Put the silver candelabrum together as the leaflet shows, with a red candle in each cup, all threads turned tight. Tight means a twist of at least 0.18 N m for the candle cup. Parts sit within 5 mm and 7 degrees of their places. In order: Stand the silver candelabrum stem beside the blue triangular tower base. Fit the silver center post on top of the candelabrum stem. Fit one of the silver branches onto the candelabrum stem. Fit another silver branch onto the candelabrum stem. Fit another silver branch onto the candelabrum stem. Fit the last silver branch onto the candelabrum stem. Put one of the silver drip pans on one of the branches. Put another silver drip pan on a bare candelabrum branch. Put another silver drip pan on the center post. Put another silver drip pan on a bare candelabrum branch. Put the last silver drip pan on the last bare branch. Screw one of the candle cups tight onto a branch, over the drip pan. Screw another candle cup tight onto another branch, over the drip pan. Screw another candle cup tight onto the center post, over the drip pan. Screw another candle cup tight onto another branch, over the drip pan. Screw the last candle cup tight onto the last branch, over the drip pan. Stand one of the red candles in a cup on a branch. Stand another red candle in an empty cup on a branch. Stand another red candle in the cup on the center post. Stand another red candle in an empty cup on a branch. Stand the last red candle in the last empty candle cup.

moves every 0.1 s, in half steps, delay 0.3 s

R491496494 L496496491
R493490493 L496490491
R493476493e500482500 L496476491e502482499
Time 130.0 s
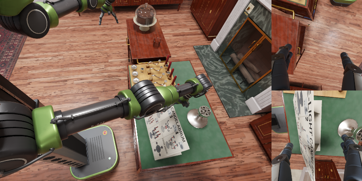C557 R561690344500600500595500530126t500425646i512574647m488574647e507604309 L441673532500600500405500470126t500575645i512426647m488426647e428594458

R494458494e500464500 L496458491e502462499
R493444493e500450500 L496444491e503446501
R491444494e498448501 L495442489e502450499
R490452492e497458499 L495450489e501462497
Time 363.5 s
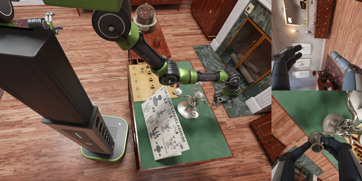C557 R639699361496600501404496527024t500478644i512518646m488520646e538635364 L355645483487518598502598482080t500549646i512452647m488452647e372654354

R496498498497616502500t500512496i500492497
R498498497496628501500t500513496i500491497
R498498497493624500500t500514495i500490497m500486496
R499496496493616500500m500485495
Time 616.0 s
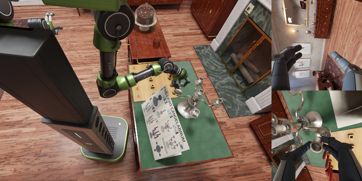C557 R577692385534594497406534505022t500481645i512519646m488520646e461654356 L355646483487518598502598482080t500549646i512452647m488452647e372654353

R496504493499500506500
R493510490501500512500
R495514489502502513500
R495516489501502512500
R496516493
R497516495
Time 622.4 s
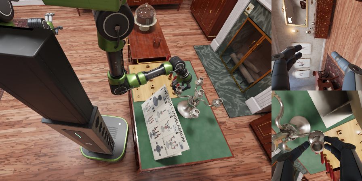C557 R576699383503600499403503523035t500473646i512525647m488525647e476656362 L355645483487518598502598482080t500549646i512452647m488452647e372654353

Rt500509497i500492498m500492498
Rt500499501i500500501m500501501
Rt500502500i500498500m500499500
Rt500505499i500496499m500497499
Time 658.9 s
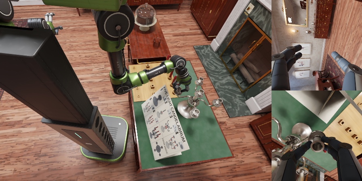C557 R576699383505600501420503559022t500480646i512520647m488518647e479656363 L355646483487518597502598482080t500549646i512452647m488452647e372654353

R498498497503564501500
R498498497503580501500
R498496497503572501500
hold
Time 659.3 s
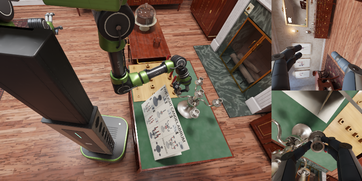C557 R576699382504600502427502569020t500482645i512519646m488517646e481656363 L355645483487518598502598482080t500549646i512452647m488452647e372654353

R499496498500522500500
hold
hold
hold
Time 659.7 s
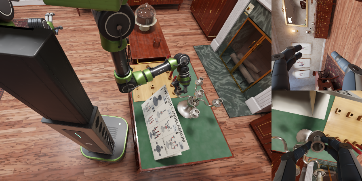C557 R576699382505600502456501590020t500482645i512519646m488517646e486656365 L355646483487518597502598482080t500549646i512452647m488452647e372654353

R496498498500490500500t500513495i500489496m500489496
R497498499500476500500t500504499i500496499m500496499
R497498499497440499500t500499500i500501500m500501500
R499498498496412498500t500498500i500502500m500502500
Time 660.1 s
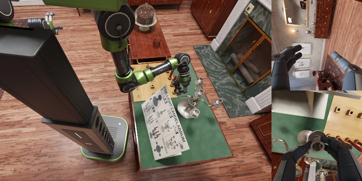C557 R576699382505600501458501591020t500482645i512519646m488517646e486656365 L355645483487518598502598482080t500549646i512452647m488452647e372654353

R499498498496424498500t500497500i500503500m500503500
R499498498498454497500i500503500m500503500
R499498498m500503500
Ri500501500
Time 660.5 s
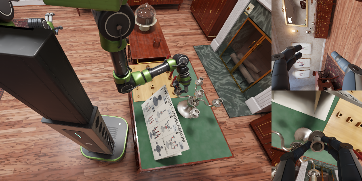C557 R576699383504600502430502571025t500479645i512521646m488519647e481656363 L355645483487518597502598482080t500549646i512452647m488452647e372654353

Rt500499500m500502500
hold
Rt500502500i500499500m500498500
R499498498501504502500t500507498i500494498m500493498
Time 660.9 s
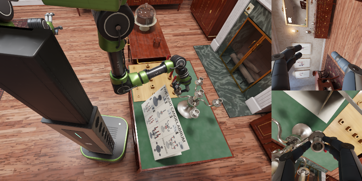C557 R576699382505600501421503561029t500477645i512523647m488522647e479656363 L355646483487518598502598482080t500549646i512452647m488452647e372654353

Rt500504500i500495500m500495500
R499500498t500501500m500496500
Rt500504499i500498500m500497499
Rt500515494i500490496m500489496
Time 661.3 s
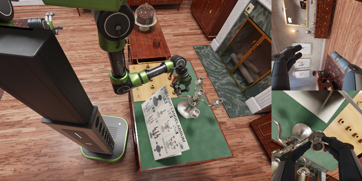C557 R576699382504600502422502562024t500480645i512521646m488520646e479656363 L355646483487518598502598482080t500549646i512452647m488452647e372654353

Rt500524489i500482493m500482493
Rt500524488i500481492m500481492
R498498497500514500500t500524489i500481493m500480492
R496498498501538502500
R496498498503560501500
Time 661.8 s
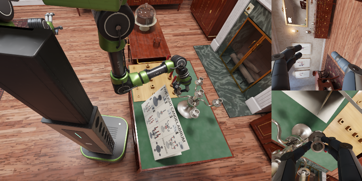C557 R576699382504600502422502563020t500482644i512519646m488518646e480656363 L355645483487518598502598482080t500549646i512452647m488452647e372654353

R498498497503574501500
R498496497501566502500
R498496497501542502500
R497498499500520500500
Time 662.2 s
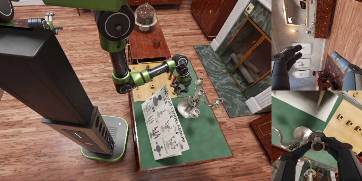C557 R576699382504600502442501581019t500482644i512519646m488518646e483656364 L355645483487518598502598482080t500549646i512452647m488452647e372654353

hold
hold
hold
Rt500518493i500485495m500485495
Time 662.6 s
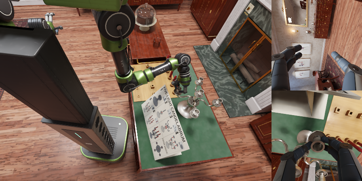C557 R576699382504600502458500591019t500482644i512519646m488518646e486656366 L355645483487518597502598482080t500549646i512452647m488452647e372654353

Rt500506498i500495499m500495499
Rt500499500i500501500m500501500
R498498497t500498500i500502500m500502500
Rt500498500i500503500m500503500
Rt500497500i500504500m500504500
R499498498t500492500i500507500m500508500
Rt500493501
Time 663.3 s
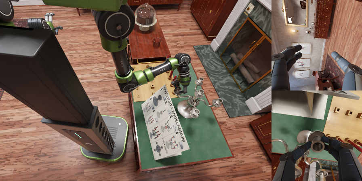C557 R575699382504600502458500591025t500479644i512522646m488521646e486656366 L355646483487518597502598482080t500549646i512452647m488452647e372654353

Rt500495501
hold
hold
Rt500499500
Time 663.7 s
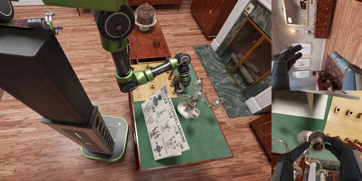C557 R575699382504600502458500591040t500472645i512528646m488528646e486656366 L355646483487518598502598482080t500549646i512452647m488452647e372654353

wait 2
R499498498500492500500t500502500i500499500m500499500
R499498498500478500500t500510498i500493499m500493499
R499500498497442499500t500501500i500499500m500499500
R499500498496412498500t500510497i500492498m500492498
R499498498496422498500t500499501i500499501m500499501
Rt500506498i500495499m500495499
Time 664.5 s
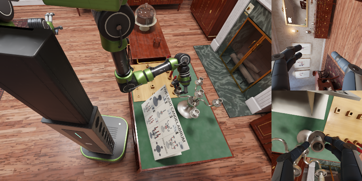C557 R575699382504600502452500587033t500476644i512525646m488526646e485656365 L355645483487518597502598482080t500549646i512452647m488452647e372654353

Rt500496502i500502501m500501501
hold
Rm500502501
hold
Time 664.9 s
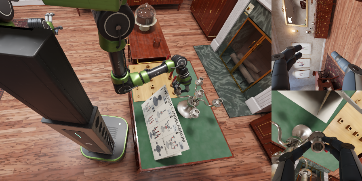C557 R575699382504600501422502563026t500479644i512522646m488522646e480656363 L355645483487518598502598482080t500549646i512452647m488452647e372654353

Rt500503499i500499500m500499500
R498500501t500510497i500493498m500493498
Rt500505500i500496500m500495500
Rt500503501i500497501m500496501
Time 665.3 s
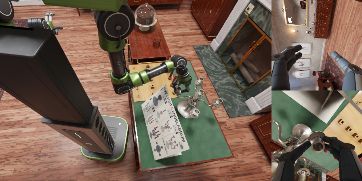C557 R576699382504600501422502562032t500475646i512524646m488524647e480656363 L355646483487518597502598482080t500549646i512452647m488452647e372654353

Rt500504499i500498500m500497499
Rt500514494i500489496m500489496
Rt500523488i500482492m500482492
Rt500524488i500482493m500482493
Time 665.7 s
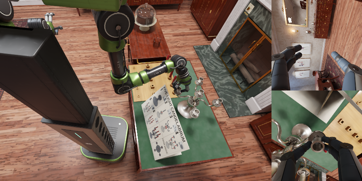C557 R576699383504600501422502562024t500480645i512521647m488520647e480656363 L355645483487518598502598482080t500549646i512452647m488452647e372654353

R497498499502514499500t500524489i500480493m500481493
R496496498503538501500
R496498498503560501500
R496498498503574501500
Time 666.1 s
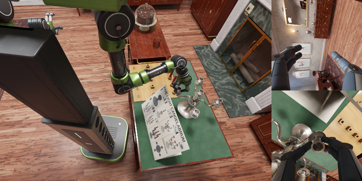C557 R576699383504600501423502564020t500482644i512519646m488518646e480656363 L355645483487518598502598482080t500549646i512452647m488452647e372654353

R496498498503566501500
R499496498501544502500
R499496498500520500500t500521490i500482493m500483493
Rt500516494i500487496m500487496
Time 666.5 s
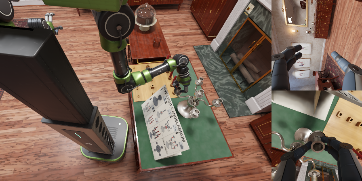C557 R576699382504600502450500587020t500482644i512519646m488518646e485656365 L355645483487518598502598482080t500549646i512452647m488452647e372654353

hold
hold
Rt500513496i500490497m500490497
Rt500504499i500496499m500497499
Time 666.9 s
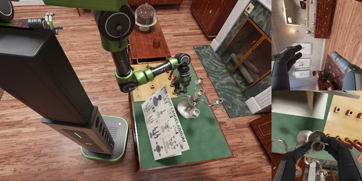C557 R576699383504600502458500591021t500481645i512520646m488519646e486656366 L355645483487518598502598482080t500549646i512452647m488452647e372654353

Rt500499500i500501500m500501500
Rt500498500i500502500m500502500
Rt500497500i500503500m500503500
Rt500497500i500504500m500504500
Rt500493500i500507500m500508500
Rt500493500i500505500m500506500
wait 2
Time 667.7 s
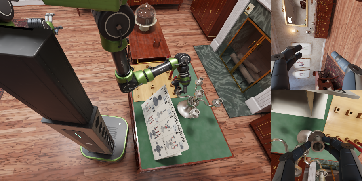C557 R576699383504600502458500591032t500476645i512525646m488524646e486656366 L355646483487518598502598482080t500549646i512452647m488452647e372654353

Ri500501500m500501500
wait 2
R499500498500486500500t500504500i500495500m500495500
R499500498500466500500
R497500499497430499500m500495500
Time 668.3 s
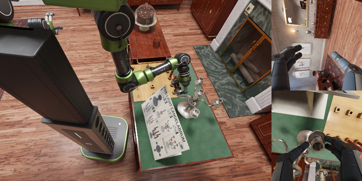C557 R576699383504600502458500591041t500471645i512528646m488528647e486656366 L355645483487518598502598482080t500549646i512452647m488452647e372654353

R498498501496396498500t500500501i500499500m500499500
R497498499495372496500t500506499i500495499m500495499
R499496498495370496500t500502500i500497500m500497500
R499496498497410495500t500504500i500496500m500496500
